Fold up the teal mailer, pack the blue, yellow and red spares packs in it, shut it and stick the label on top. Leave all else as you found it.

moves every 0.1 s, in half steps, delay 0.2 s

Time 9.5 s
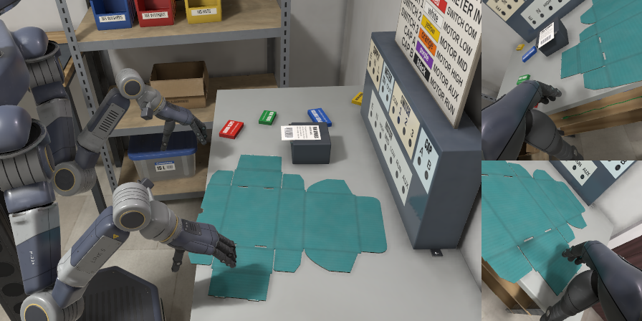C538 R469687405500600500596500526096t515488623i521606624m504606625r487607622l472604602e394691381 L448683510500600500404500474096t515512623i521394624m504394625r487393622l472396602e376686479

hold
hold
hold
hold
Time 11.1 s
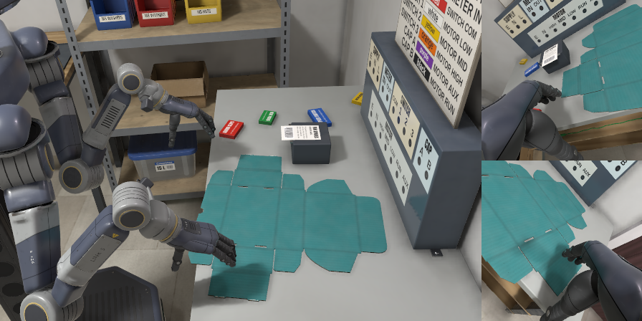C538 R469687405500600500597500526096t515488623i521606624m504606625r487607622l472604602e394691381 L459673503514599492403512478096t515512623i521394624m504394625r487393622l472396602e383686482

L542430442490518477500e542490517
R498498500 L537426436490520477500e545488522
L533426433490522477500e545488526
L528428432492522479500e548486530
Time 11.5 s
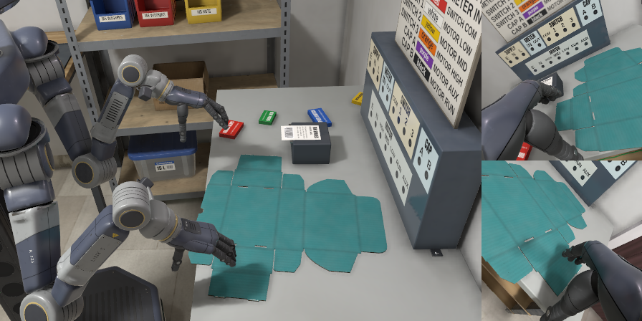C538 R469687405500600500597500526096t515488623i521606624m504606625r487607622l472604602e394691381 L469657489528594483404527490096t515512623i521394624m504394625r487393622l472396602e392683486

L522432433494522481500e549484536
L517442434497524484500e550482542
L511452435500524488500e549482548
L507468438503522491500e546480553
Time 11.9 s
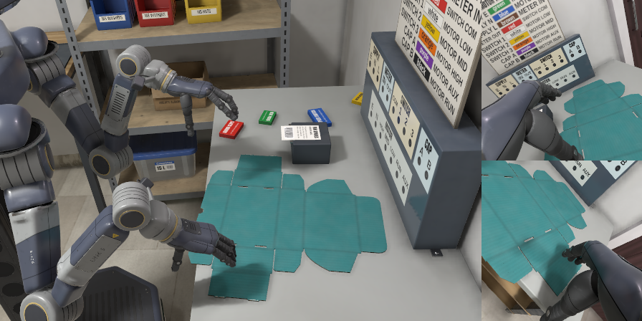C538 R469687405500600500597500526096t515488623i521606624m504606625r487607622l472604602e394691381 L475644475537589475408539503096t515512623i521394624m504394625r487393622l472396602e401680491

L504482444505520495500e545478557
L503500451508518501500e542478562
L503516461511516506500e538474564
L506524466514516508500e538468564
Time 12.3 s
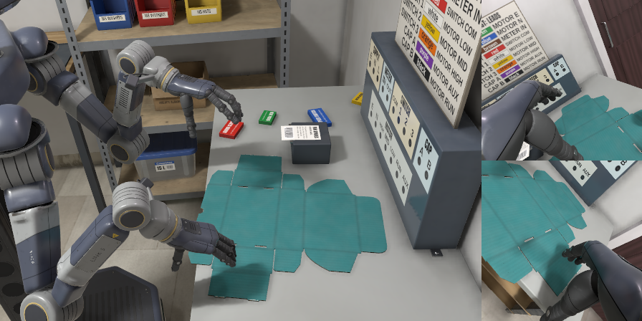C538 R469687405500600500597500526096t515488623i521606624m504606625r487607622l472604602e394691381 L477639461536589473412542521096t515512623i521394624m504394625r487393622l472396602e413674506

L511528474516516507500e538460564
L518536485518512511500e536454563
L522544500519506513500e529450562
L524550518519502515500e524450563
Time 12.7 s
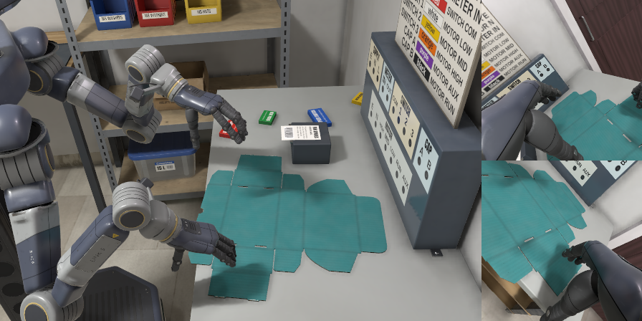C538 R469687405500600500597500526096t515488623i521606624m504606625r487607622l472604602e394691381 L480646455527595481412532535096t515512623i521394624m504394625r487393622l472396602e422665520

L524554534519498517500e519452562
L527558548518492519500e515454558
L529556558515488518500e508456555
L526550564513486516500e503458552
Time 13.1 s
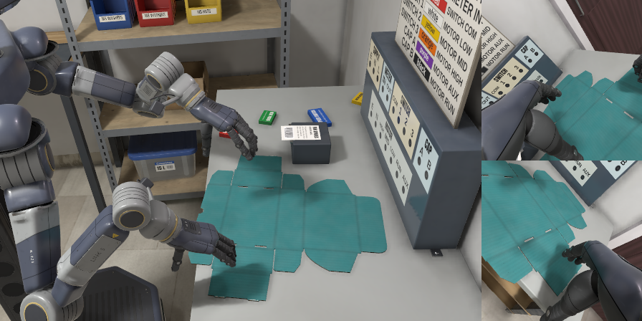C538 R469687405500600500597500526096t515488623i521606624m504606625r487607622l472604602e394691381 L485658462514599496408514537096t515512623i521394624m504394625r487393622l472396602e426655533

L523546569513486516500e501460549
L521542569511486514500e500464543
L518534566508486513500e498470535
L513528559508486511500e497476527
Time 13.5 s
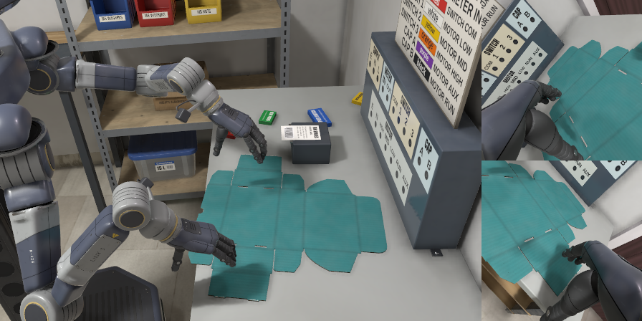C538 R469687405500600500597500526096t515488623i521606624m504606625r487607622l472604602e394691381 L491669477502600507404500528096t515512623i521394624m504394625r487393622l472396602e426646544

L509522549507488507500e496478523
L507516539505490505500e497484517
L503508528503494504500e498490511
L501504514500496502500e499492506
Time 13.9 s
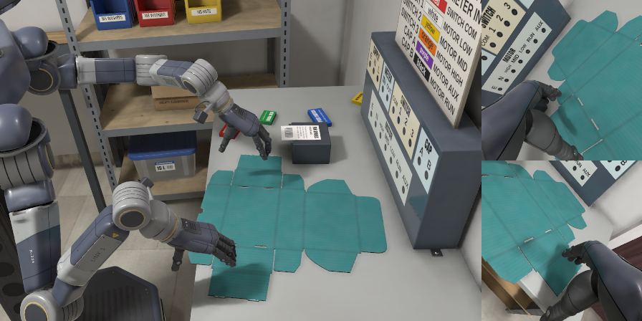C538 R469687405500600500597500526096t515488623i521606624m504606625r487607622l472604602e394691381 L493675488494599511402492518096t515512623i521394624m504394625r487393622l472396602e426641549

L499500506e500496502
L498500502500500500500e500500500
L496498501e500504498
Le500500500
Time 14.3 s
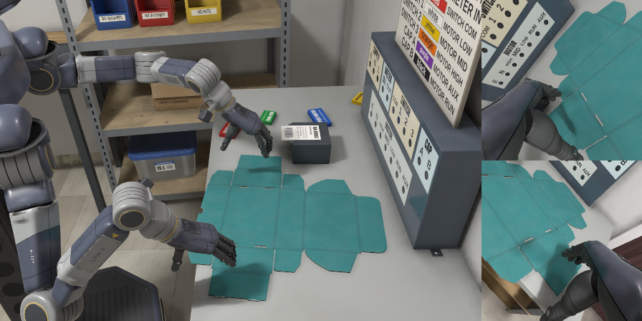C538 R469687405500600500597500526096t515488623i521606624m504606625r487607622l472604602e394691381 L494676490493599512402491517096t515512623i521394624m504394625r487393622l472396602e425640550

hold
hold
R537496501497514509500 L545508502502502500500
R577492500497526517500 L592518504504504499500
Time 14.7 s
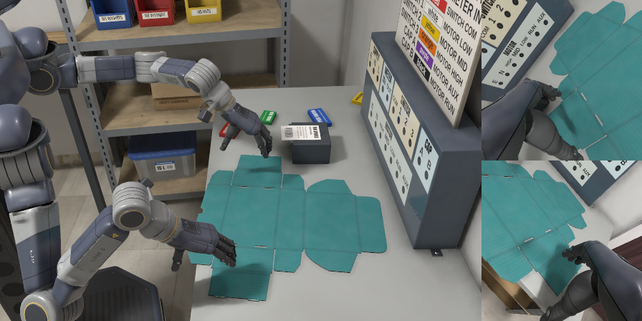C538 R469687405500600500597500526096t515488623i521606624m504606625r487607622l472604602e394691381 L493676490493599512402491517096t515512623i521394624m504394625r487393622l472396602e425640550

R594492501497530519500 L606526503504504499500
R587494500497530517500 L598528503502504498500
R575496501499528514500 L582530504502504498500
R563498501498524513500e564456503 L564534505503502495500
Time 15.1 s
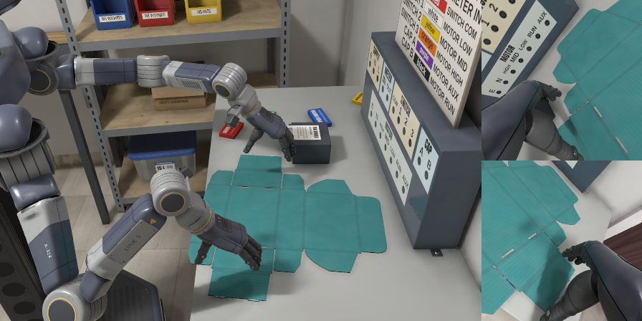C538 R487686405486599499599514506096t515488623i521606624m504606625r487607622l472604602e414679376 L514681490493599514402490519096t515512623i521394624m504394625r487393622l472396602e430638536

R541508501499516506500 L539540503
R516522501 L514546501
R498540502500502500500 L498552502
R490552502 L492552503
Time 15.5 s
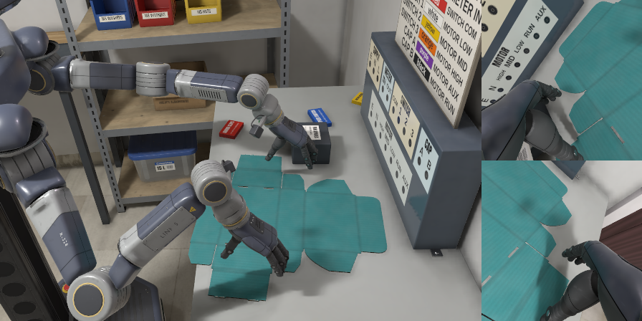C538 R497688405479598501598521493096t515488623i521606624m504606625r487607622l472604602e423674377 L524690491494599516402491520096t515512623i521394624m504394625r487393622l472396602e431638523

R490538502 L492536503
R496514501 L494512501
hold
hold
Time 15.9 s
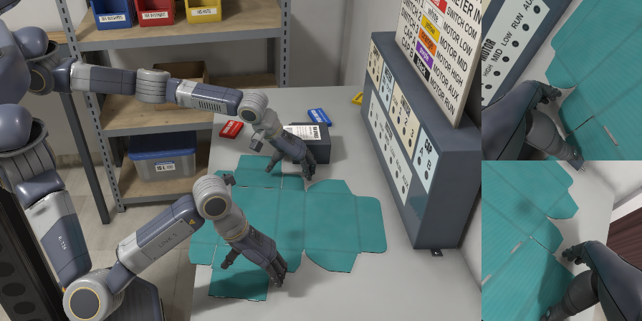C538 R496696405479598501598521493096t515488623i521606624m504606625r487607622l472604602e419679379 L524698491495599516402492520096t515512623i521394624m504394625r487393622l472396602e430642523

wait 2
R496496503 L494498503
L492496503
R496496503
hold
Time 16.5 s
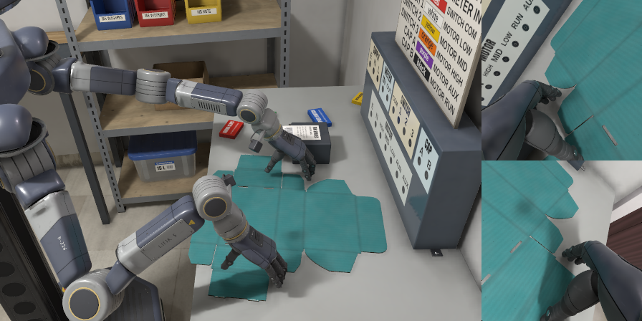C538 R495696405479598501598521493096t515488623i521606624m504606625r487607622l472604602e419679379 L523697491495599516402492520096t515512623i521394624m504394625r487393622l472396602e430643524

hold
hold
R496500501 L496500501
R496502501 L496502503
R496504501 L496504503
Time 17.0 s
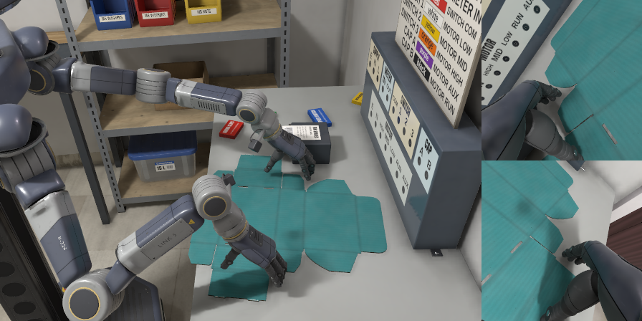C538 R495696406479598501598521493096t515488623i521606624m504606625r487607622l472604602e419679379 L523698491495599516402492520096t515512623i521394624m504394625r487393622l472396602e430643524

R496504501 L496504503
L494504501
R498502502 L494504503
R498502502 L496504503
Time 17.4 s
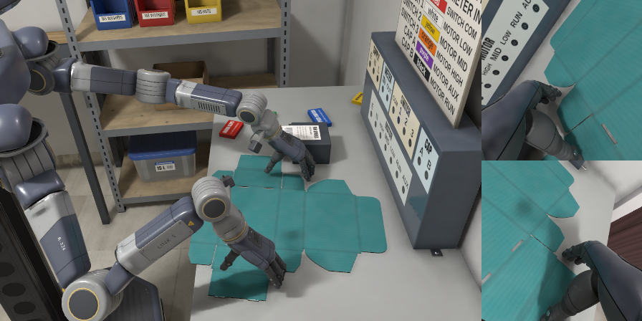C538 R495697405479598501598521493096t515488623i521606624m504606625r487607622l472604602e418680379 L523699491495599515402492520096t515512623i521394624m504394625r487393622l472396602e430643525

L496504503
R496500501 L496504501
hold
hold
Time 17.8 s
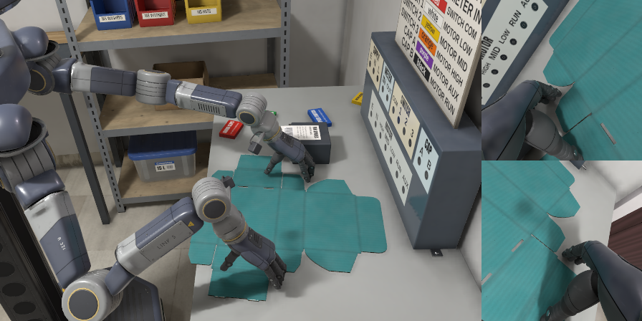C538 R495697406479598501598521493096t515488623i521606624m504606625r487607622l472604602e418680379 L523700492495599515402492520096t515512623i521394624m504394625r487393622l472396602e430644525

L494500503
R494500501500498500500 L486500502
R484500501 L476500504500498502500
R472498503500496500500 L461500507500496502500
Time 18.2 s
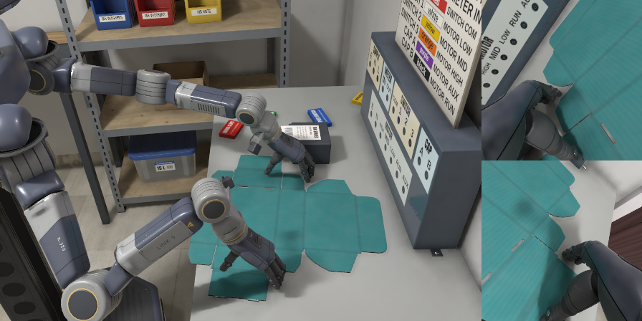C538 R495698406479598501598521494096t515488623i521606624m504606625r487607622l472604602e417680379 L522700492495599515402492520096t515512623i521394624m504393625r487393622l472396602e430645526

R462498503500494500500 L445500508500494502500
R454498502500494500500 L433500510500494502500m501502501
R448498503500492500500 L425500512500492502500
R446498504500492500500 L421500510500490502500m501503501e478520557
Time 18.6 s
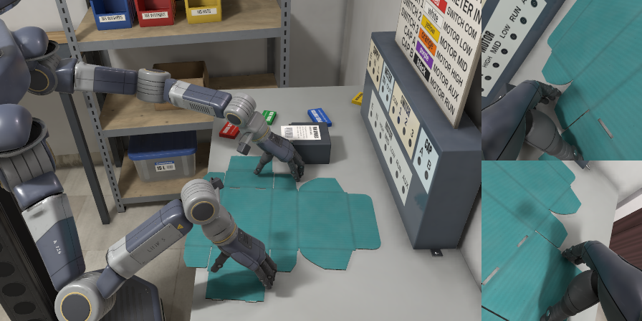C538 R487698406479598501598521497096t515488623i521606624m504607625r487607622l472604602e412684379 L512700493495599516402492517096t515512623i521394624m504392625r487393622l472396602e427649538

R448500503500492500500 L423500510498492502500e479516551
R454500502500492500500 L430500508500494502500m500503500
R458498502498494502500 L440500507500494502500
R470498501500496502500 L456500506500494502500
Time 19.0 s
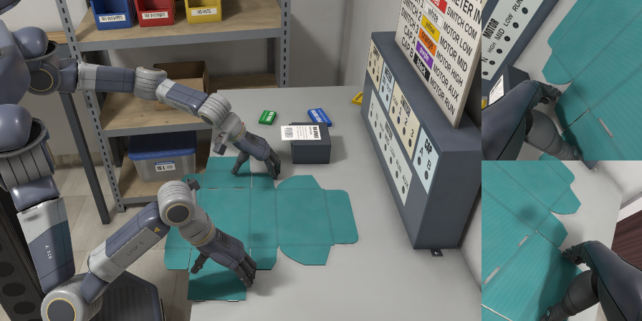C538 R478698406480598500598520503096t515488623i521606624m504607625r487607622l472604602e405687380 L498700495494599515401492511096t515512623i521394624m505393626r487393622l472396602e423653548

R482500501500496502500 L472500505
R490500502 Lm499500500
hold
Rm500498501 Li500501500
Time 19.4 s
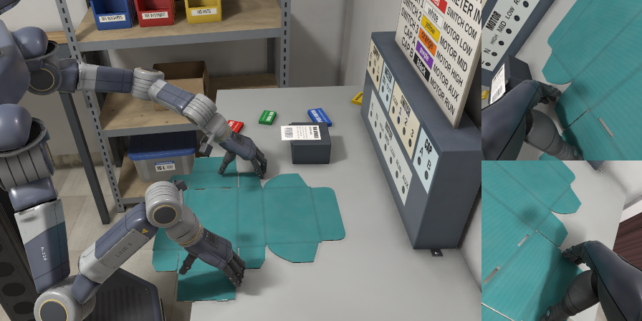C538 R472697406479598499598521506096t515488623i521606624m504607625r487607622l472604602e401689382 L490700495493599515401492508096t515512623i521394624m504395625r487393622l472396602e419656553

hold
R500494500500500500500e504492491 L498494500m500499500
R514468498e528474477 L503466495500498500500
R529442493502496498500m500499500e551458468 L508438490498496500500
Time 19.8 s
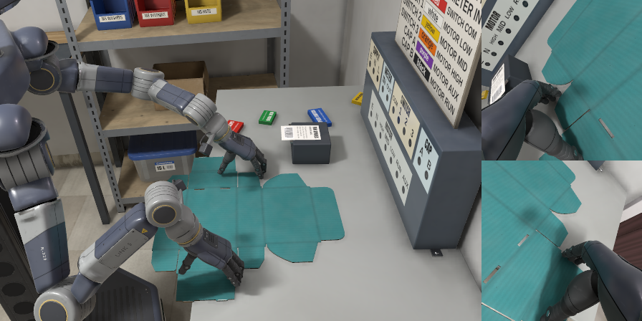C538 R472697406479598499598521506096t515488623i521606624m504606626r487607622l472604602e401689381 L490699495493599515401491508096t515512623i521395624m504395625r487393622l472396602e420656553

R534444488503492493500m500500499 L499446486498498502500
R533462482501488492500m500501499 L487470482498502502500
R534480474502484487500 L472486479498506502500
R535494467503480483500m500501500 L460490479496510503500
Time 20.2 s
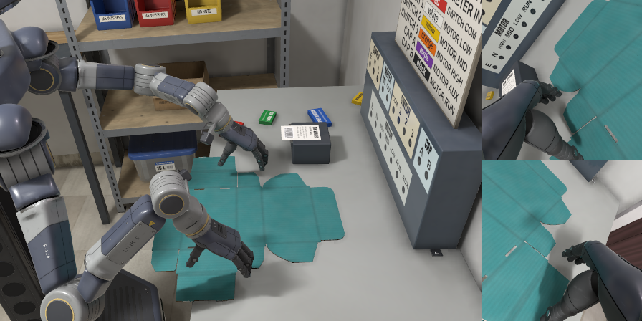C538 R479687403483598498598517512096t515488623i521606624m504606625r487607622l472604602e409682375 L490690492492599514401490507096t515512623i521395624m504394625r487393622l472396602e423651550

R535506459503476481500 L447492475496512503500e494504511
R539516456504474479500 L436492471497516505500e494504511
R541524458506472479500 L421496469495520507500e490512512
R544528462508472478500 L409498470495522507500e486518515
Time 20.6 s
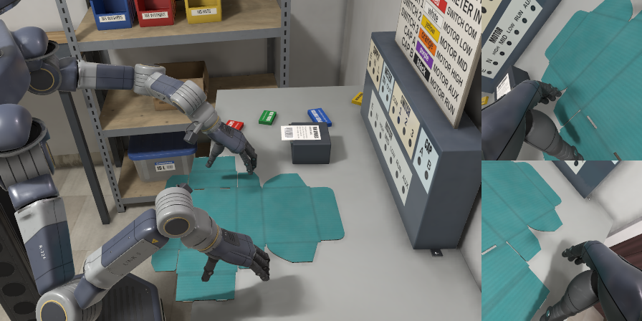C538 R489688395496600499596504529096t515488623i521606624m504607625r487607622l472604602e406682374 L479688486491599512402489517096t515512623i521395624m504394625r487393622l472396602e421652552

R549532465508474478500 L399498469495524507500e486518513
R549532469509476480500 L395498472496526509500e488516510
R529520483504484487500 L391500473496526509500e487518508
R509504494 L392500475496528509500e489518506
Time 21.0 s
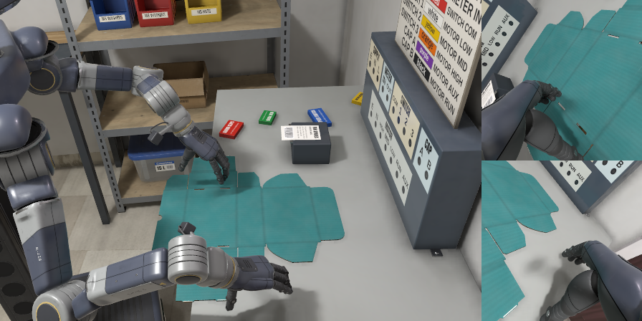C538 R500695387511599507587487547096t515488623i521606624m504607625r487607622l472604602e405683375 L458688479488599511408484535096t515512623i521395624m504394625r487393622l472396602e418656555

L391500479498528511500e490520502
R496496503500500498500 L397500482498526511500e494514499
L435500489499518506500
R498500500 L477500496
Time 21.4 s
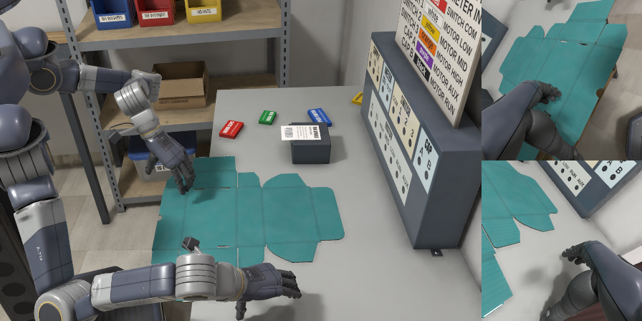C538 R502696386513599507585485550096t515488623i521606624m504607625r487607622l472604602e406683375 L435688474484598512418480553096t515512623i521395624m504394625r487393622l472396602e416659556

hold
hold
hold
hold
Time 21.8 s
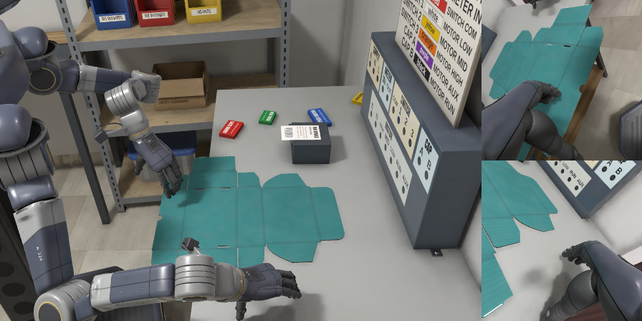C538 R502696386513599507585485550096t515488623i521606624m504607625r487607622l472604602e406683375 L432688474483598512420479556096t515512623i521395624m504394625r487393622l472396602e416660556

hold
L500500500
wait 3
Lt505497501i500497499m500499500
Lt533476502i501488495m500492499r500497499
Lt556446489i504474485m500481495r499488496l498496497
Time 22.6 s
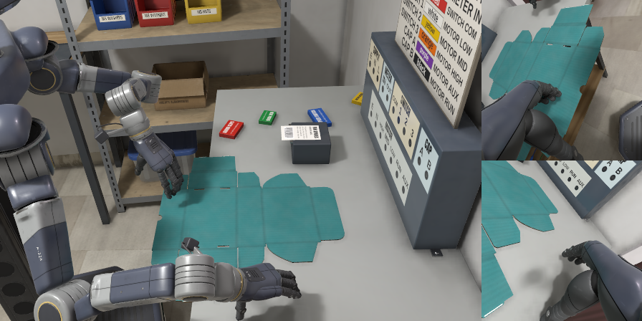C538 R502696386513599507585485550096t515488623i521606624m504607625r487607622l472604602e405683375 L432688473483598512420479556096t515512623i521395624m504394625r487393622l472396602e416660556

Lt552421469i505469477m500467487r497476488l494493495
Lt515413454i504479483m500467483r496473484l491487489
Lt486436462m501477485l491485486
Li501494494m501489491r498490492l494489489
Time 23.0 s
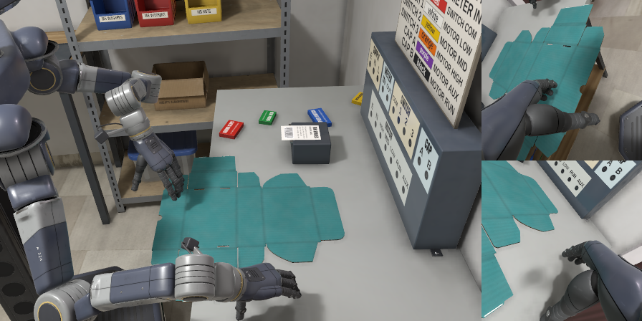C538 R502696386513599507585485550096t515488623i521606624m504607625r487607622l472604602e405683375 L432688473483598512420479556066t579446604i525365606m504366617r485374614l469393600e416660556

Lt486489495m500494494r499492492
Lt492495498m500496496r499494493l498496496
Rt505503501i500502499 Lt495498499i500498498l498495494
Rt534524502i501513494m500508499r500503499
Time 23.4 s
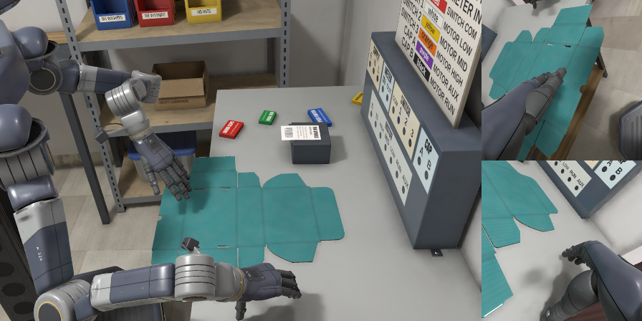C538 R502696386513599507585485550096t515488623i521606624m504607625r487607622l472604602e405683375 L432688473483598512420479556031t559398576i527356597m504348603r483358600l462382591e416660556

Rt556554489i503523488m500521495r499512496l498504497 Lt499500500i500499498
Rt552579469i505533476m500532489r497524488l494507495
Rt514587454m501530485r496527484l491513489
Rt486564462i503515486m501523483r497519487l491515486 Li500499498
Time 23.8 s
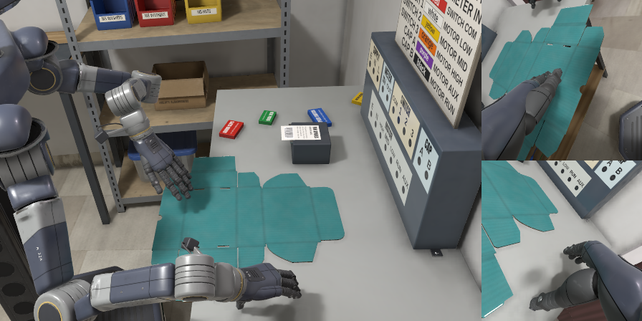C538 R502696386513599507585485550091t550511624i522617619m504616624r487611620l472605602e405683375 L432688473483598512420479556030t555396575i527356597m504346602r482356597l460379588e416660556

Rt478533481i501506493m500514487r498510492l494511489 Li500499498
Ri501504495m500507493r499508492
Rt492504498m500503497l498504496
Rt496503499l498505494 L501512494
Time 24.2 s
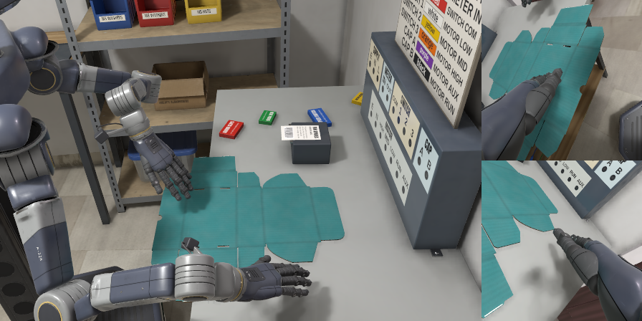C538 R502696386513599507585485550030t561601576i526639602m504652603r483640603l462618591e405683375 L432688473483598512420479556029t555396575i526359600m504346602r482355597l460379588e416660556

R502502502500498500500i500504496 L503538481
R506508501502496500500 L504550475
R509512503502494498500 L503546481l501500500
R511516502501492496500i500503496 L501534492l501500500
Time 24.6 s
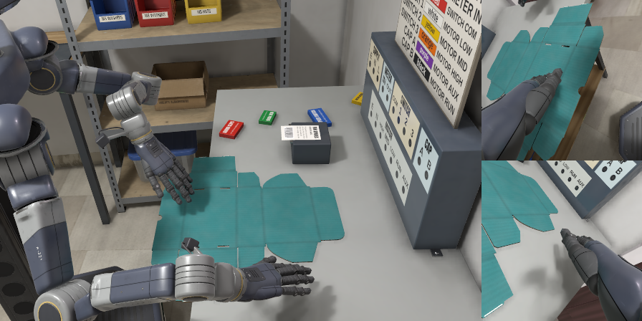C538 R502697386513599508585485551028t556604574i526641601m504653602r483644598l460621588e406683375 L433693471483598512420479556029t555396575i526359600m504346602r482355597l460379587e416663553

R511520502501490496500 L498524498498500498500
R513524502503490495500 L498520500l499500500
R515526503503488495500 L498516502l499497496
R518536511505484493500i501503496 L498512502
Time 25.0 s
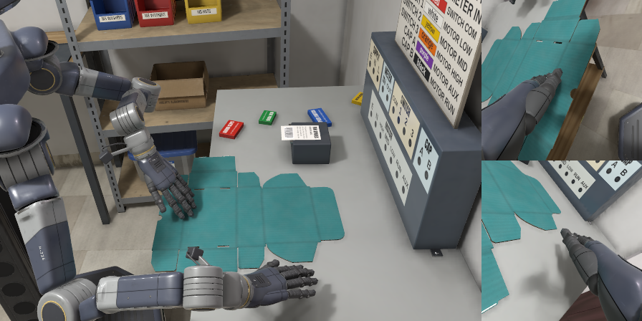C538 R505701386515598510581482556029t556604574i526642599m504653602r483644598l460621588e408683376 L433700468483598512420479556029t555396575i526359600m504346602r482355597l461380589e414666553

R524548520508480488500 L498510502
R524548532510474488500 L498506502m500501502
R522530543508470490500
R521510547507466493500i500502497 Lm499501501
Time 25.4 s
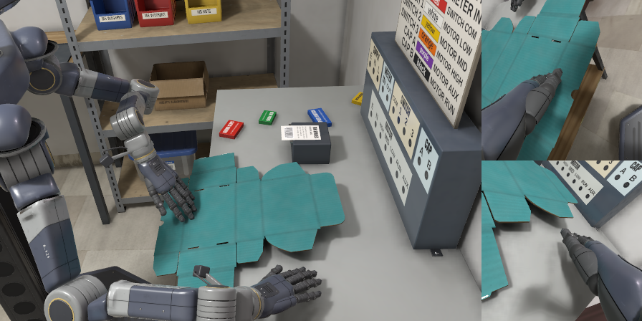C538 R509709389518597516573476563029t556604574i527642599m504653602r483644598l460621588e410683378 L433703469484598511419480556029t555396575i526359600m505346601r482355597l461379588e413667554

R519502549503464495500 Lm499503503
R518500554502464498500i500503496 L498502500m499501501
R517498560502464498500 Lm499500499
R513496563502466498500 Lm499499498
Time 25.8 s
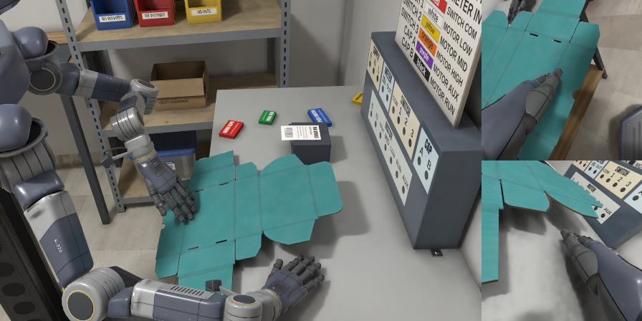C538 R515713400517595527551468580029t556604574i527642599m504653602r483644598l460621588e423678381 L434703469484598511419481556028t555396575i526359600m505348604r482355597l461379588e413667554

R510496567502470500500i500502498e551468521 Lm499499497
R507494572502472500500i500502498e545472524 Lm499499497
R504490577502474500500i500502497e540478531 Lm499499497
R501490563502480500500e527482528 Lm500499496
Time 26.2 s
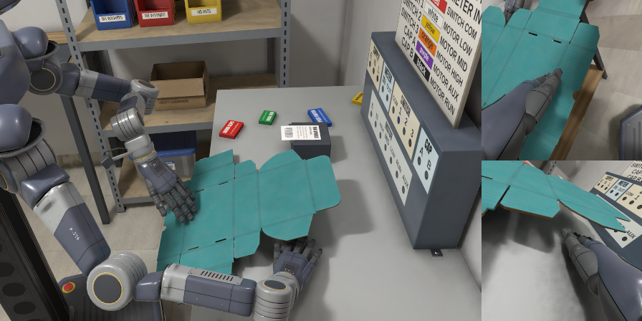C538 R518713415511594532530467590030t556604574i527644597m504653602r483644598l460621588e434671386 L434703468484598511419480556028t555396575i526359600m504348604r482355597l461379588e413667554

R499494531
Lm500499496
Ri501502498 Lm499500497
hold
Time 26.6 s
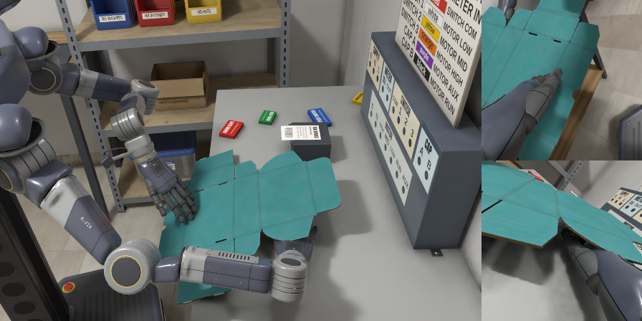C538 R518712425507594534519466592029t556604574i526643598m504653602r483644598l460621588e438669389 L434703469483598511420480556029t555396575i526359600m504347600r482355597l461379588e413667554

Ri500502497 L496488503498500498500m500500502
Ri500501498l501500500 L492470503494500491500m501501503e500490510
Ri500499500 L492466501491498485500e497492515
Ri500499501 L494478499489498484500m500501503e489504516
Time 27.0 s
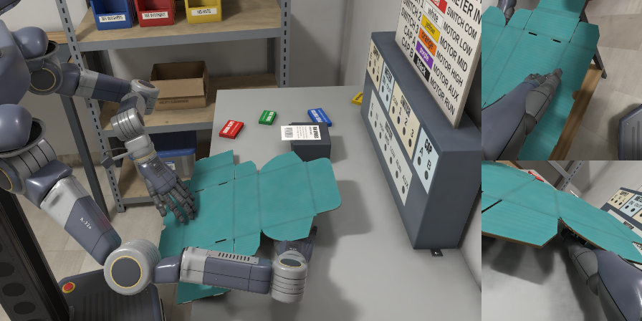C538 R518712425507594534519465592030t556604574i527645596m504653602r483644598l460621588e438669389 L433702469484598510419481556029t555396575i526359600m504346599r482355597l461379588e413666555

Rl499500500 L500494490489494482500m500501503
Rl499503496 L509504472488486480500m500500501
L515510457488478480500m500499499
L521512447489474482500
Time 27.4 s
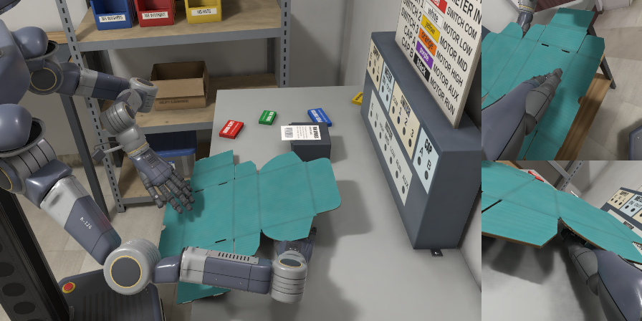C538 R518712425507594534519465592030t556604574i527644596m504653602r483644598l461620589e438669389 L434698467498600502416497554028t555396575i526359600m504348603r482355597l461379588e411669555

L525512445491474481500
L527512448493474483500e517510438
L525512459496480487500e515504449
L521512472496486491500e508502464
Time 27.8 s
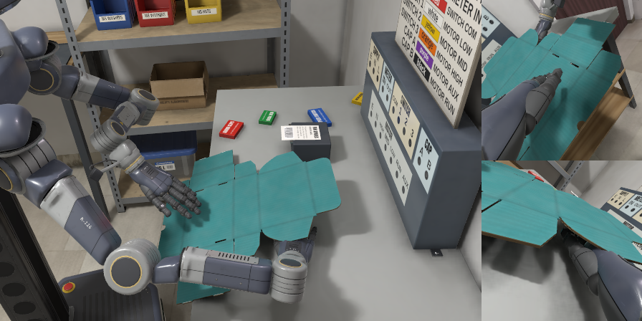C538 R518712425507594534519465592030t556604574i527644596m504653602r483644598l461621588e438669389 L439700456510599496408511539029t555396575i526359600m504346602r482355597l461379588e413673545

L515518481497492494500
L514524485499494494500
L512532490499496496500
L509540494500498498500
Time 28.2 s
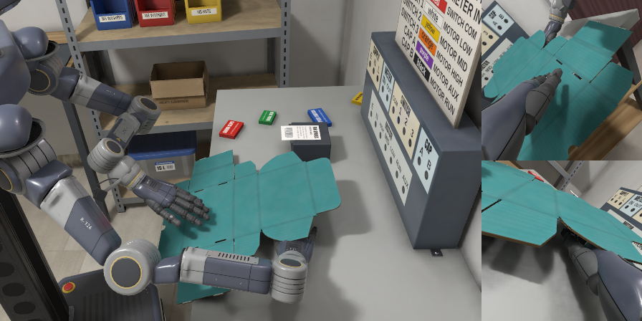C538 R518712425507594534519466592030t556604574i527644596m504653602r483644598l461621588e438669389 L445704449518598495406519527029t555396575i526359600m504346602r482355597l461379588e414674535

L504532497500498498500l500501500
L500516500
Lr500501501
Ll499496495
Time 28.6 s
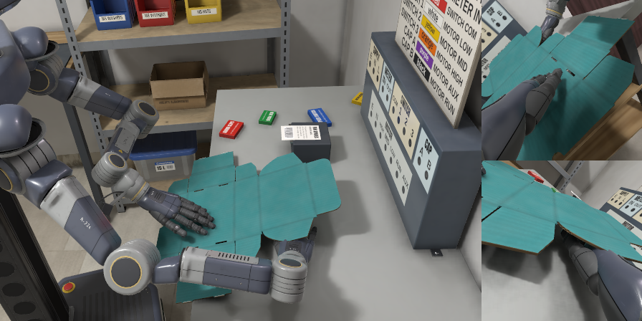C538 R518712425507594534519466592030t556604574i527644596m504653602r483644598l461621588e438669389 L447711447521598495406522524030t555396575i526358599m504344599r482355597l461380589e413677535

Li501498497m500503503r500501502
L498506502i501498496m500503504r500501502
L498512502i501498496m500504505
L498516502i501498495m500505506r500501501
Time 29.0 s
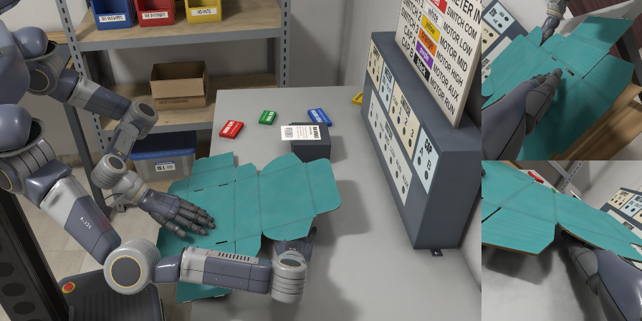C538 R518712425507594534519465592030t556604574i527644596m504653602r483644598l461621588e438669389 L447711447522597495406523524030t555396575i526358599m504344599r482355597l461380589e413677535

L498518502
L498520502i501499496m501506507
L498520502i500500499
L498518502i500502503r501503504
